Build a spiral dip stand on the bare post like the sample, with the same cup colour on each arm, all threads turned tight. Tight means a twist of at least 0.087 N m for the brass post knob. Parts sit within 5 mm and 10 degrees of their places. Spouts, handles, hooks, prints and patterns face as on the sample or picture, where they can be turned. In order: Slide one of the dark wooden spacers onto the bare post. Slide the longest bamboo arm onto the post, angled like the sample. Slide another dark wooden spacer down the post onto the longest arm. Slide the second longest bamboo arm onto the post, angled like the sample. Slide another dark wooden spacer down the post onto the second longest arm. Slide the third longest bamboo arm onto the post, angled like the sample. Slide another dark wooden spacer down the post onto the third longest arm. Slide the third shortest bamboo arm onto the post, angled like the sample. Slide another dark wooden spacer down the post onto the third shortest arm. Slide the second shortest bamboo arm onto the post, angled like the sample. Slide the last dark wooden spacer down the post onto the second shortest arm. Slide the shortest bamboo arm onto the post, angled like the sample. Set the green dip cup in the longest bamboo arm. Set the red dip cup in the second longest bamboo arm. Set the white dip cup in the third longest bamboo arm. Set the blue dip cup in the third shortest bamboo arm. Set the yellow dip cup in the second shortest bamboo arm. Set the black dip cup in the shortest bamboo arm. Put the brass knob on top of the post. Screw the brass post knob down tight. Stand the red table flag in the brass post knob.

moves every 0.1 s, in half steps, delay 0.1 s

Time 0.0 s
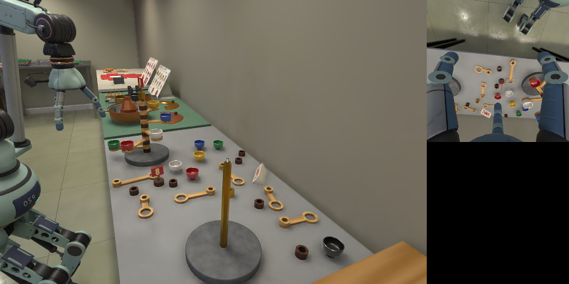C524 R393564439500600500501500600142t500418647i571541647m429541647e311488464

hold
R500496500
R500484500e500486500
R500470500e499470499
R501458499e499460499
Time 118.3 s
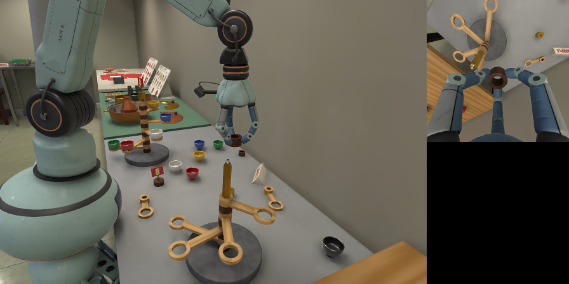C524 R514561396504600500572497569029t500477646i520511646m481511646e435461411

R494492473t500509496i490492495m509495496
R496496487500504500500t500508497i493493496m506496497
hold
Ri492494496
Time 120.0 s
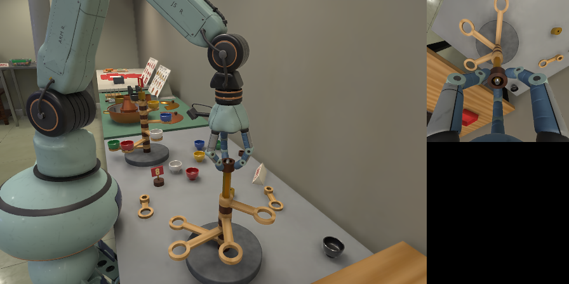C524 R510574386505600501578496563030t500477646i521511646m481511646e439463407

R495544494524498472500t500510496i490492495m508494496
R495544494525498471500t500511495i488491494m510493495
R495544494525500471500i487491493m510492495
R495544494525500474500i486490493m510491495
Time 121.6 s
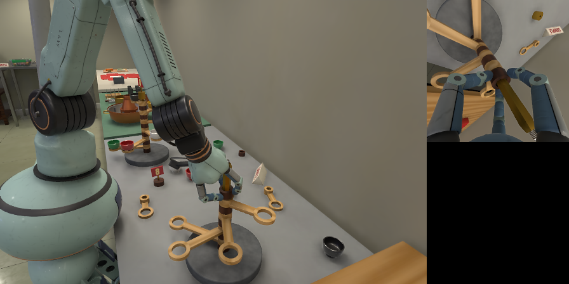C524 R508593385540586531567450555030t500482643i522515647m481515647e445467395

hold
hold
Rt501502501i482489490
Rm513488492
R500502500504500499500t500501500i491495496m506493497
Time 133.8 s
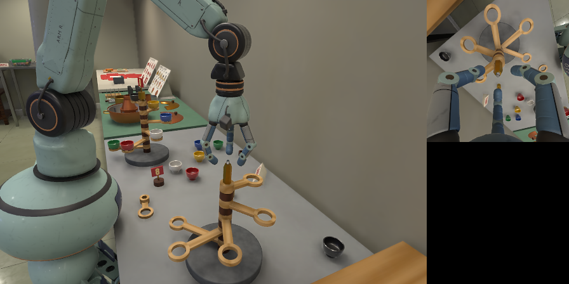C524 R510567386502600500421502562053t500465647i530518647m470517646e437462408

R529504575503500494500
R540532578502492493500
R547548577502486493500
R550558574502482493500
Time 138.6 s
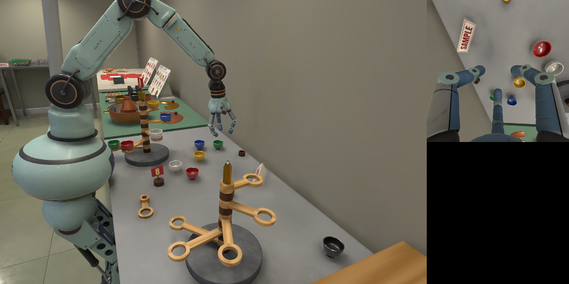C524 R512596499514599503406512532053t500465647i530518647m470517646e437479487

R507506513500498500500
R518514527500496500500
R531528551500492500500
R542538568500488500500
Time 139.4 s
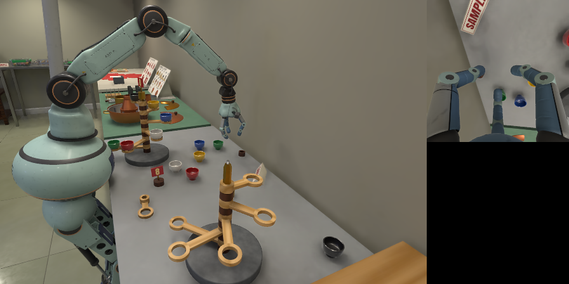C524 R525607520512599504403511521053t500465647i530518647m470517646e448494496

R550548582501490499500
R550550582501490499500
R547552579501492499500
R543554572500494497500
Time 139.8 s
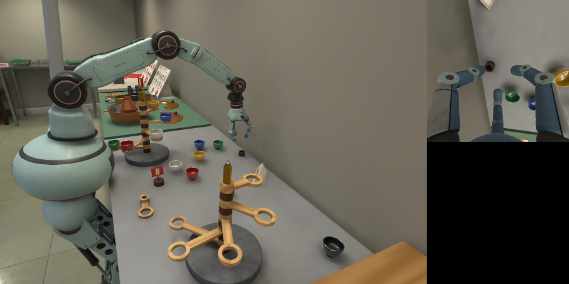C524 R535617538512599505402511514053t500465647i530518647m470517646e456513506

R532558555502494496500
R520556536
R511542517
R504526504500500500500
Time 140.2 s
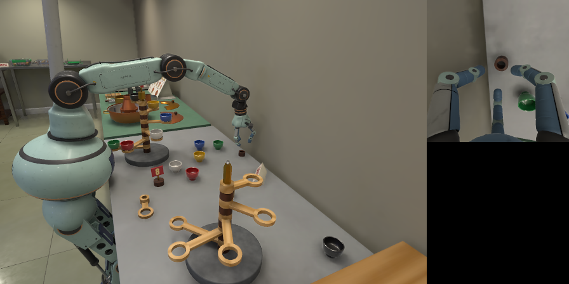C524 R542629549513599505401512511053t500465647i530518647m470517646e460534512

R501512499
hold
hold
R500500500
hold
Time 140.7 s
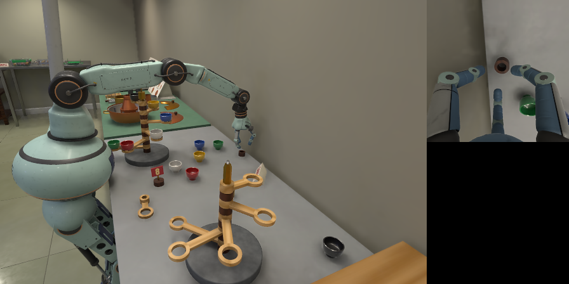C524 R542632549513599505401512511053t500465647i530518647m470517646e460538512

hold
R499512499
R497526497
R499538496
R500540497
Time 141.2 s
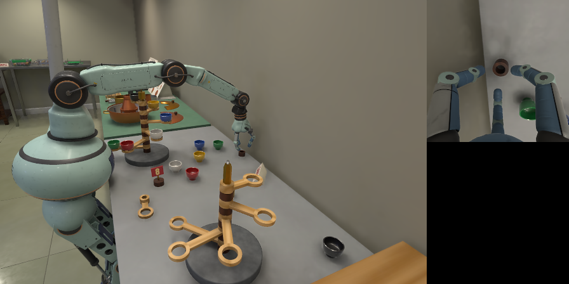C524 R541636548513599505401512511053t500465647i530518647m470517646e460539512

R499536499
R500528500501500499500
R500520500
R500516500
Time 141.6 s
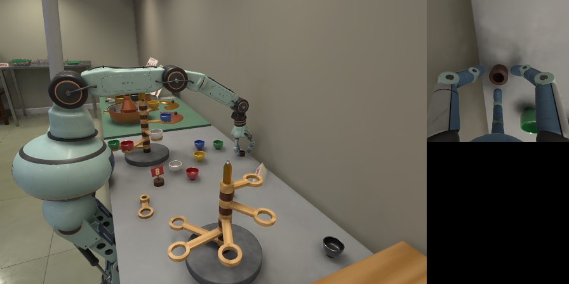C524 R541643548513599506401512511053t500465647i530518647m470517646e461545512

R500508500
hold
hold
hold
Rt500512500i490494500m510494500
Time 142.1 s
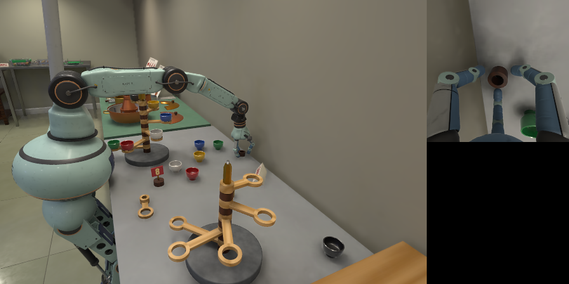C524 R541644548513599506401512511053t500465647i530517647m470517646e461546512

R500500500500502500500
Rt500512500i489494500m510494500
R500498500500500500500t500502499i497498499m503498499
R500484500t500505498i493495497m507496497
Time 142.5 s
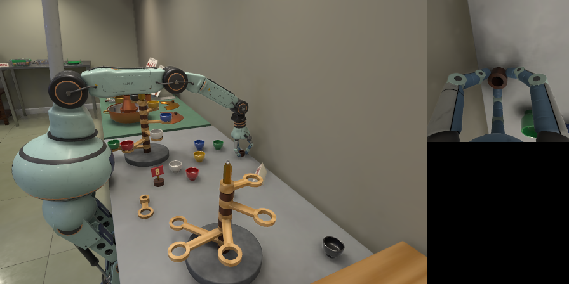C524 R541644548513599506401512512032t500477647i521513647m479512647e461546512

R500464494t500508496i490493494m510494495
R497440473499504501500i490494495m509495496
R490426446497510503500
R488426426497514503500t500508497i490494496m510495496
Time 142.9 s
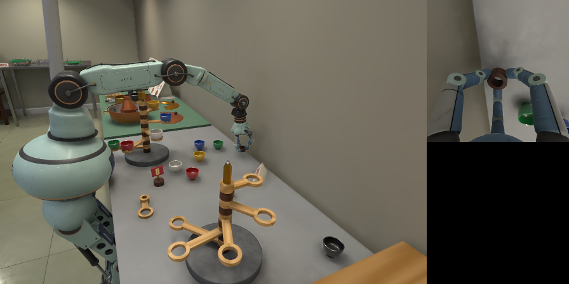C524 R541635544513599505402512513030t500477646i520512646m480511646e461538511

R486432412497516503500t500509497i489493495m511494495
R485440405497518503500t500510496i487492494m513493494
R483444403497518503500
R485446402497520503500t500510496
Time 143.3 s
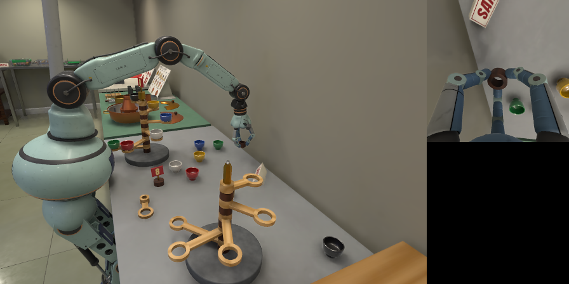C524 R538621525512599502404511525029t500478646i520512646m480511646e459517503

R483448400497522503500
R482450402497522503500
R482450402497522503500
R482452399499522501500
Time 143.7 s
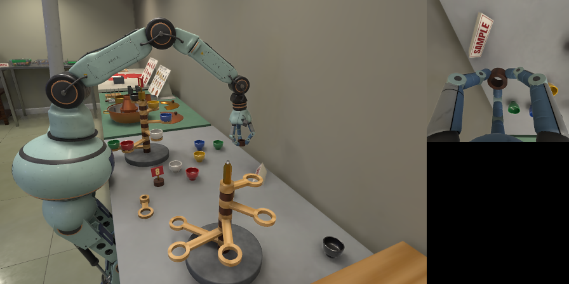C524 R534609503511599499409511540029t500478646i520512646m480511646e455503492

R482452399499522501500t500508497i489493495m511494495
R481452400499524501500t500507497i491494496m509495496
R482452402499526501500t500508497i489493495m511494495
R481452400499526501500t500507497i491494496m509495496
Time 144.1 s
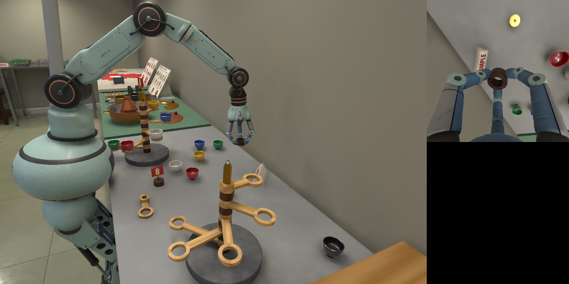C524 R529599481510599496418511556030t500478646i520511646m480511646e450493482

R479452399499524501500t500509496i489494495m511494495
R481454400497526500500t500507497i491494496m509495496
R481454400499526499500i491495496
R481454400499526499500
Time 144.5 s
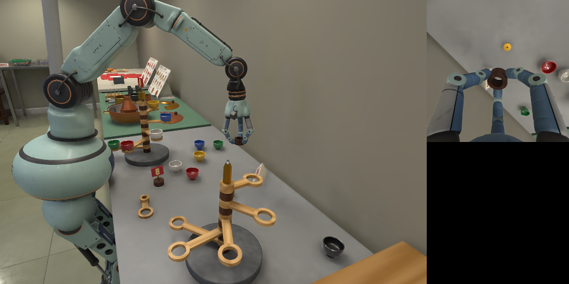C524 R526590462510599494428511569029t500478646i520512646m480511646e444486473

R479452399500528500500
R479452399500528500500
R479452399499526499500
R478456400499526499500i491494496
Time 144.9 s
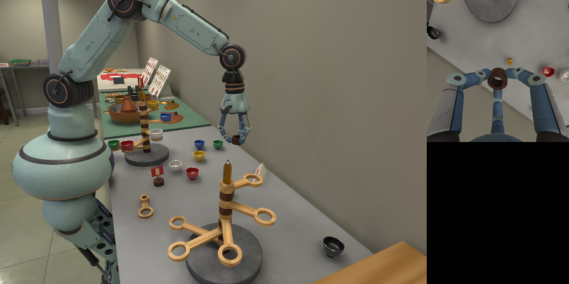C524 R521578438509599492446511583030t500478646i520512646m480511646e439481464

R479454399500528500500
R479456399500526500500
R479458399500526497500
R476458399500526497500i491495496
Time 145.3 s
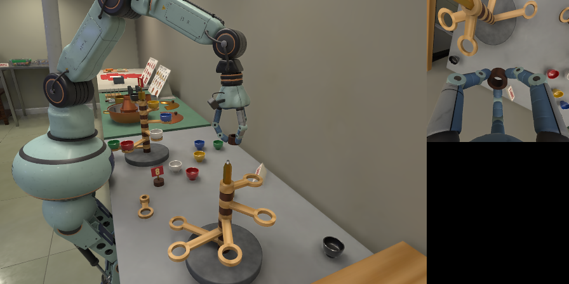C524 R516569416508599491463511592030t500478646i520511646m480511646e436480456

R476460399500526497500
R482468413499522499500
R485476429499516499500
R489484450499510499500
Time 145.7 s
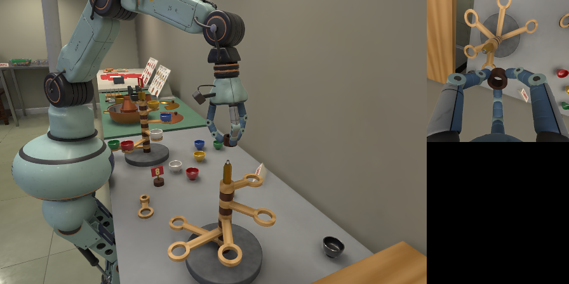C524 R511561396509599490481512597030t500478646i520512646m480511646e434481447

R494490470500506500500
R496496487500504500500
hold
hold
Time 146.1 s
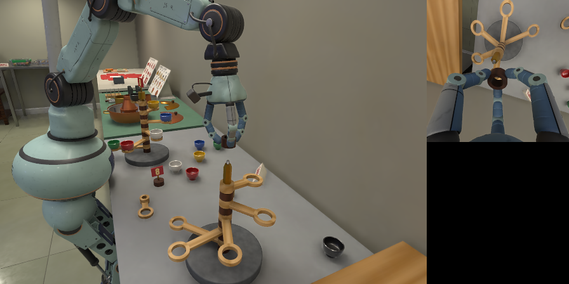C524 R510559390509599489485512598030t500478646i520512646m480511646e434482444

hold
hold
R499510487
R498522477
R498534474
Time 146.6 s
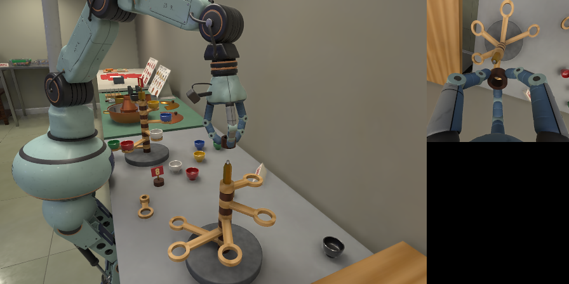C524 R510560389509599489485512598030t500478646i520512646m480511646e434483443

R498540477
R498538486
R499530496
R500526500500500500500
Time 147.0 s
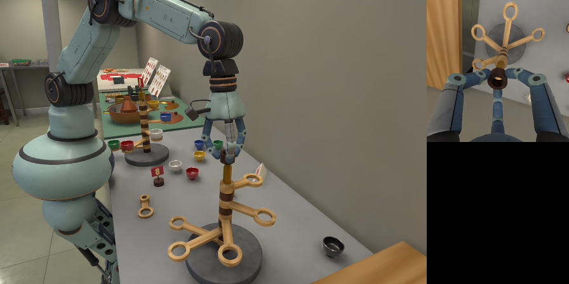C524 R509567384509599490485512598030t500478646i520512646m480511646e435486440

R501528501
R500542500
R500552500
R500544500i491494496m510495496
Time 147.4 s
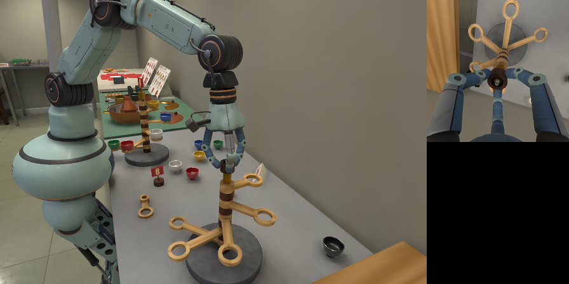C524 R509574384509599490485512598030t500478646i520512646m480511646e437488439

R500530500i492494496m509495496
R500514500
hold
hold
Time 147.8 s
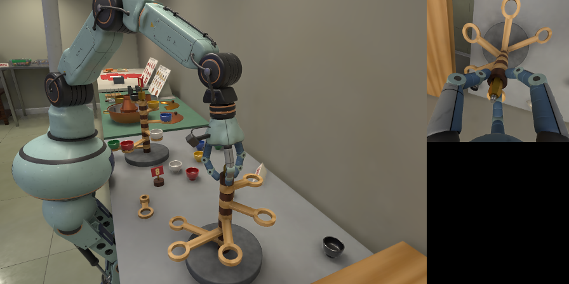C524 R510582384509599490485512598030t500478646i520512646m480511646e438490438

hold
Rt500505498i494496497m507496497
Rt500502499i498499499m502499499
Rt500499500i501500500m499501500
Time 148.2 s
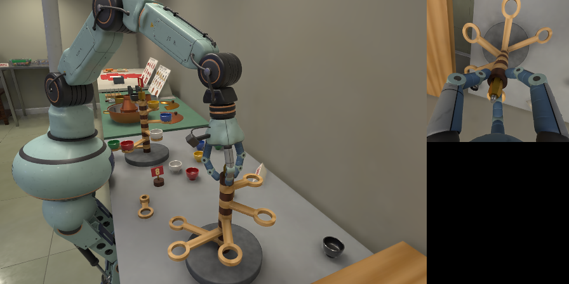C524 R510581384509599490485512598030t500477646i520512646m480511646e438490439

R500498500t500497500i503501500m497502500
R500484500t500495500i504502500m496502500
R500466500t500490500i508505500m492505500
R500448500
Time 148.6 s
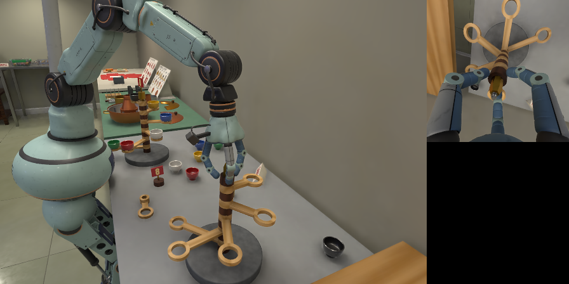C524 R510579384509599490485512598038t500473646i524513646m476513646e438489439

R497438503t500494501
R487436509503510500500m498501501
R474444522506524500500
R453474538510542499500
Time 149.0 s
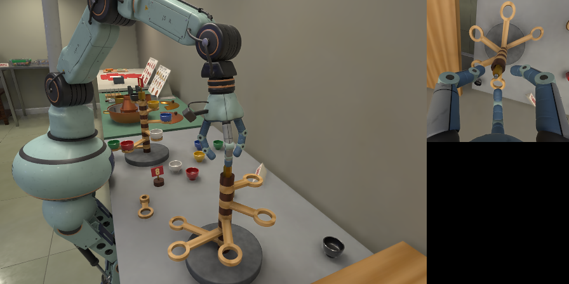C524 R508568385509599490488511599052t500466647i529517646m470517646e435485441

R436506552514558500500
R429534559516566502500
R430550560514568503500
R432560559513566505500
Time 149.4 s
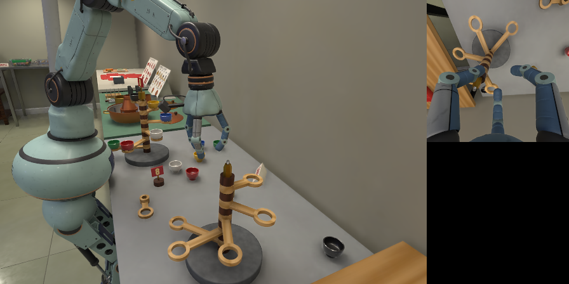C524 R494569397506600496533502594053t500465647i530517646m470517647e427476447

R432564559513566505500
R434566559513566505500
R434566559513568505500
R433568557511570506500
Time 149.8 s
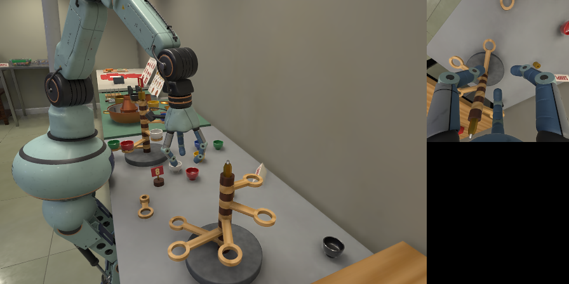C524 R479583410503600503574496567053t500465647i530517646m470517647e422471451

R435568556510572505500
R436566555510574505500
R439564552511574506500
R443560551511574506500
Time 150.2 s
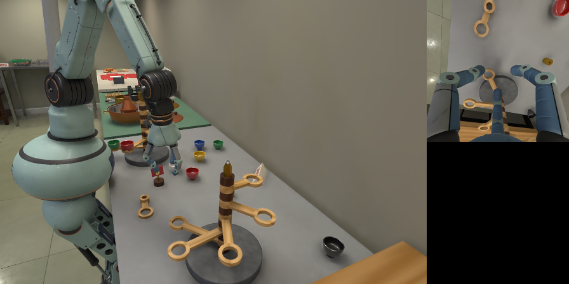C524 R465597423503600509598495518053t500465647i530517646m470517647e420469453

R446558548510576507500
R449554545508576509500
R453552541508576509500
R455550540507576510500
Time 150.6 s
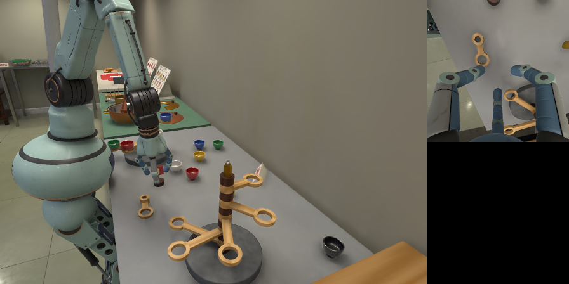C524 R454610433504599513592501462053t500465647i530517646m470517647e422471452

R456550535507574513500
R459550535505574514500
R462552536504572516500
R466554531499562517500
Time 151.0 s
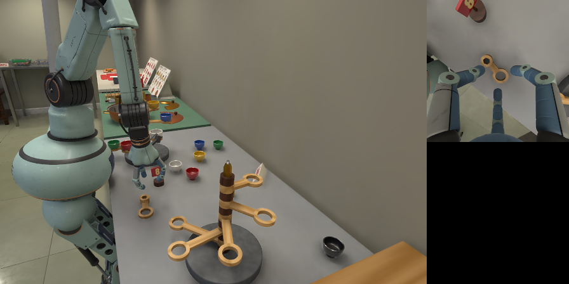C524 R444621441502599515557511418053t500465647i530517646m470517647e427475450

R472556526498550516500
R484544515497528511500
R494528505498510507500
R500514500
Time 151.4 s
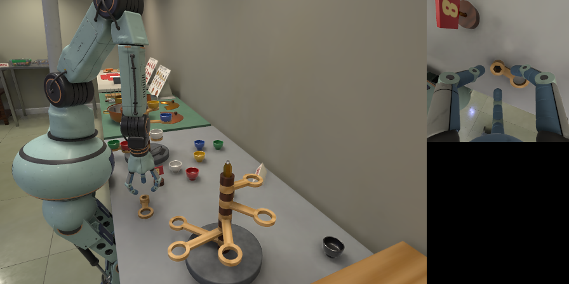C524 R439631445497599513528514405053t500465647i530517646m470517647e436482448

hold
hold
R500500500
hold
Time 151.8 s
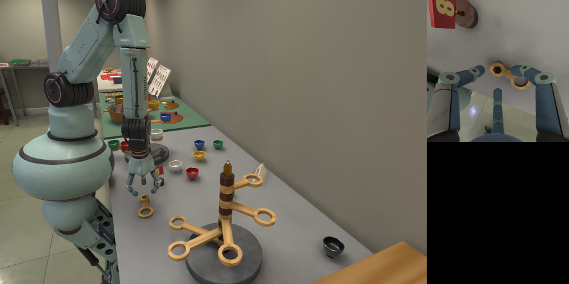C524 R439632445496599513528514405053t500465647i530517646m470517647e437484448

hold
R499510501
R496522504501498499500
R493534504
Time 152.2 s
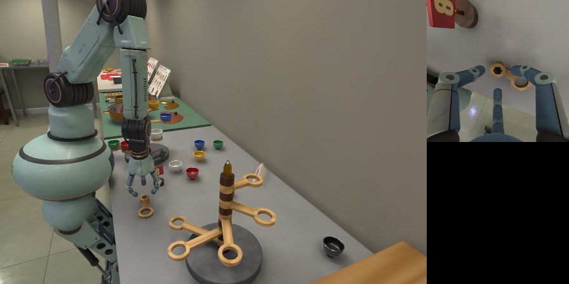C524 R439634446496599514528514405053t500465647i530517646m470517647e438485447

R493540501
R497536500
R500526500
R500520500
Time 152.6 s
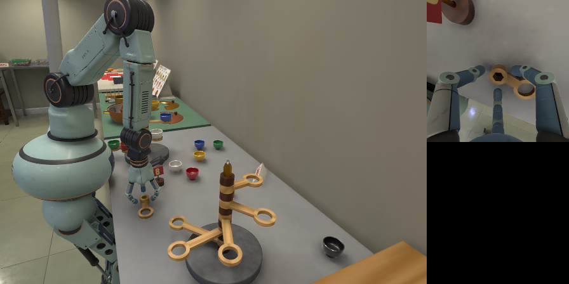C524 R438641446496599514529515405053t500465647i530517646m470517647e443492444

R500514500
R500508500
hold
hold
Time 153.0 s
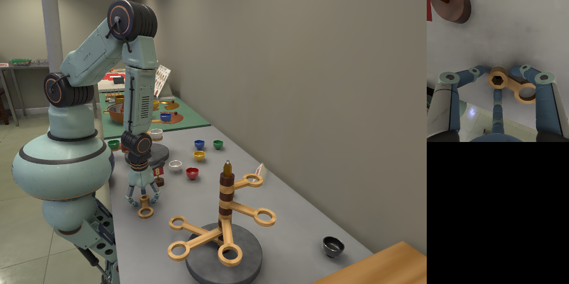C524 R438644446496599514529515405053t500465647i530517646m470517647e445496443

hold
Rt500513500i491495501m511494500
hold
Rt500513499i490494500m512494499
Rm506497499
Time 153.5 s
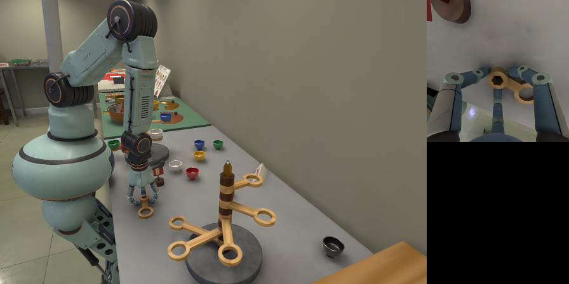C524 R438644446496599514529515405037t500475647i524514647m477513647e445496443

Rt500501499i499499499m501499499
R500498500t500505498i493496497m506496497
R500484500500500497500t500509496i487493494m512493494
R501464499500496494500t500512495i484491492m516491492
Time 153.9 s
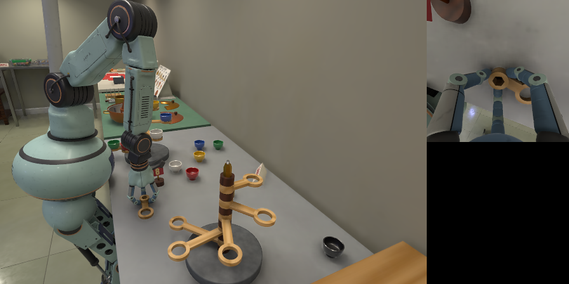C524 R438644446496599514529514405030t500478646i521512647m480511647e445495443

R510440490502478487500
R522426482502456479500
R528430477501440477500
R532442476498430480500
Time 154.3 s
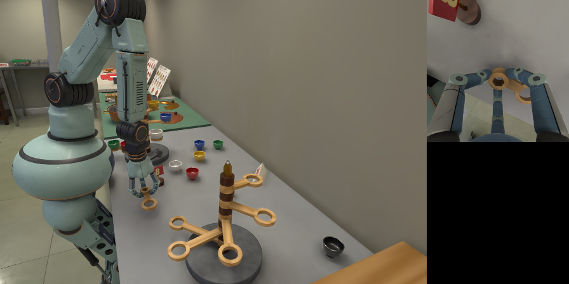C524 R441632444504599515546512412028t500480646i520512646m481511646e436484445

R533450474493426484500
R533456477491424487500
R535458476489424488500
R535458476488424490500
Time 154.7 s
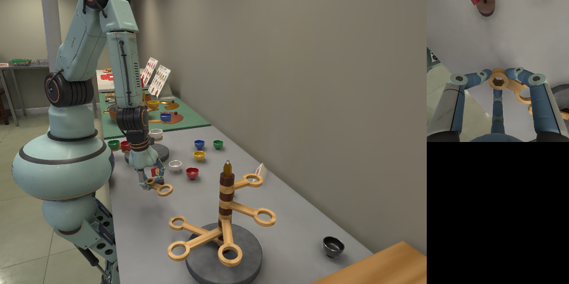C524 R448621439508599515585500448028t500480646i520512646m481511646e427476448

R535458476488424493500
R536456474486424494500
R539454472486426497500
R543450470484426498500
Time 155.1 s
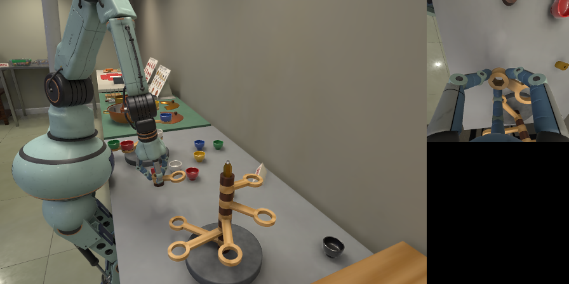C524 R455612433507599510600492503028t500480646i520512646m481511646e423471452

R548446469484424501500
R552440465483426502500
R559432461484428504500
R564428457486434505500
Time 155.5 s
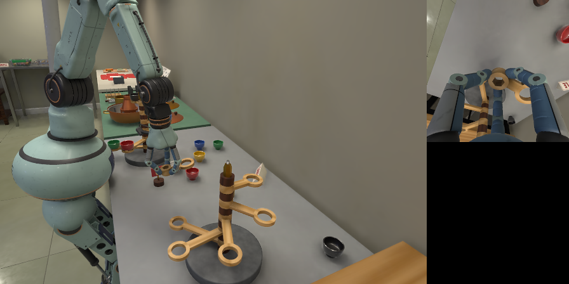C524 R465600426504600502582496557028t500480646i520512646m481511646e420469456

R567426454487440507500
R567428454489448505500
R568428455491454505500
R567428454493458504500
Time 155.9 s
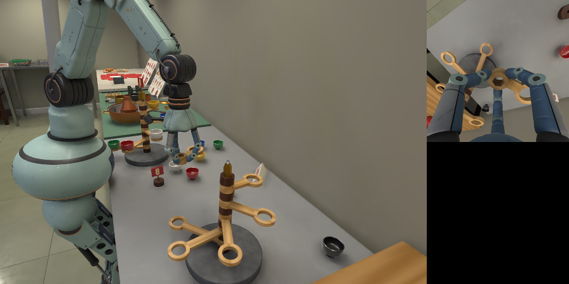C524 R480584416500600493548506587028t500480646i520512646m481511646e421469457

R567428451493462504500
R568432450493464504500
R570438446494466503500
R570446443496468501500
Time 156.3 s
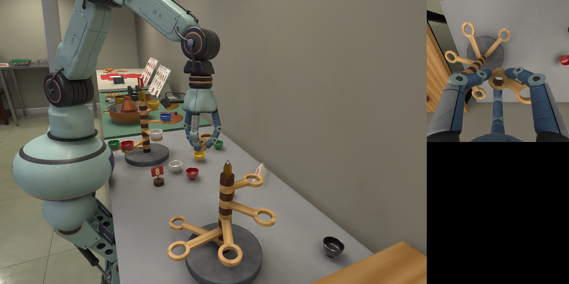C524 R494568405499599488520512597028t500480646i520512646m481511646e426473454

R561462445497474503500
R551476449497480503500
R535488464497486500500
R521494478499492499500
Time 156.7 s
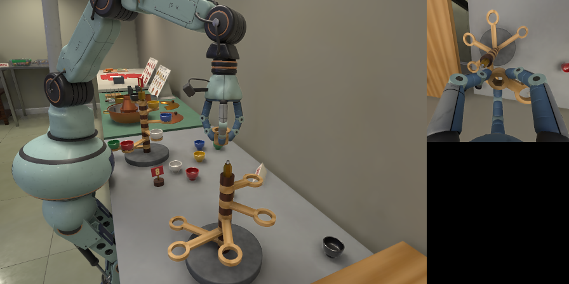C524 R508559394499599486500514599028t500480646i520512646m481511646e435483446

R509498489
R503500497
R501500501499500499500
hold
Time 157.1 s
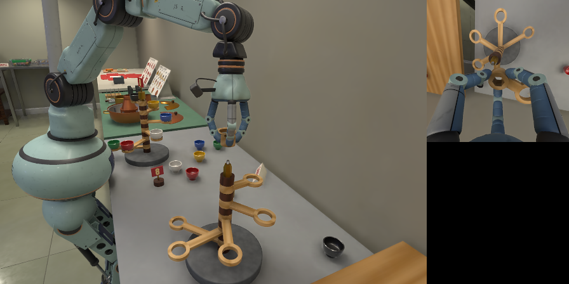C524 R510558390500599486497514599028t500480646i520512646m481511646e437486444

hold
hold
R500506489501500501500
R499516479503500500500
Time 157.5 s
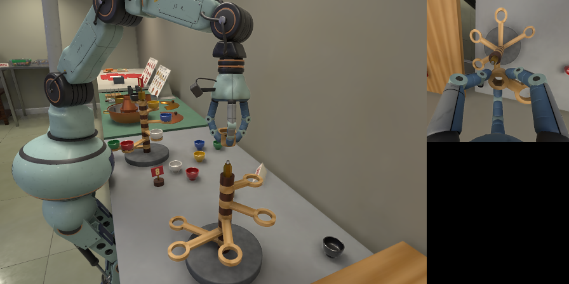C524 R510558391500599485497515599028t500480646i520512646m481511646e437485444

R498526472504500502500
R498534472504500502500
R501534480
R500532492
